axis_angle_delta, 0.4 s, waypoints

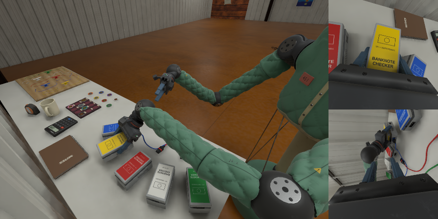R 827 -149 987, 52 82 -26, 6 -34 -94, 40. L 1026 49 872, 68 23 -70, 48 -86 18, 70. Camera 841 543 1409, -5 -80 -59, -100 9 -3

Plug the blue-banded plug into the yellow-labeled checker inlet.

right position: -1.5 -1.4 1.0; rotation: -0.86 -0.50 0.14 16.9
left position: 0.5 1.1 -3.1; rotation: 0.99 0.13 0.08 11.4; gripper: 6.0
